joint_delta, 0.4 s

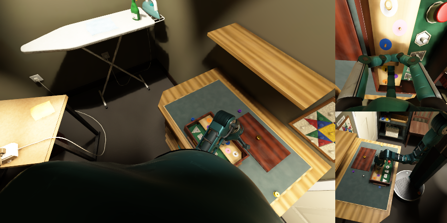R joints 10 9 112 -29 -91 -136, 452 -119 63, 6 1 -100, -47 88 -1, 8, tips 0 -8 147, 6 3 150, -18 11 152. Torso joints 686. Base. Camera 91 29 765, 47 22 -86, 43 -90 0

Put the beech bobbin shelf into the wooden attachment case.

R499497500500503503492t500501499i491494492m517490491 B500500500
